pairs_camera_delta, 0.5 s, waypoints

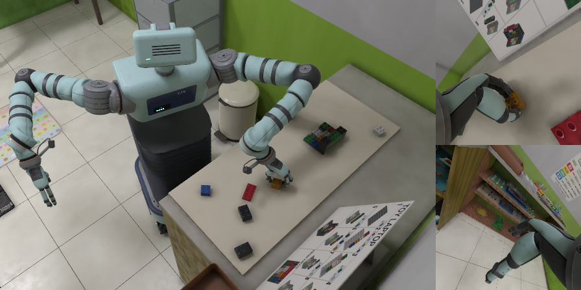R -577 161 1216, 0 60 80, 41 73 -55, 81, tips 13 -10 103, 18 89 104, 3 90 105. L 201 126 1208, 0 59 80, -96 -24 18, 32, tips 13 -19 104, 20 -64 105, 5 -63 105. Base. Camera 1892, 0 -60 -80

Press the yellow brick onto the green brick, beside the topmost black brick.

R: position x=+1 y=+0 z=+0 rotation rx=-0.1 ry=-0.1 rz=+0.1 | L: position x=+0 y=+4 z=+5 grip=-1 thumb thumb_x=-1 thumb_y=+0 thumb_z=+1 index index_x=+0 index_y=+2 index_z=+0 middle middle_x=+0 middle_y=+3 middle_z=+1 | base forward=+0 left=+0 turn_left=+0.0
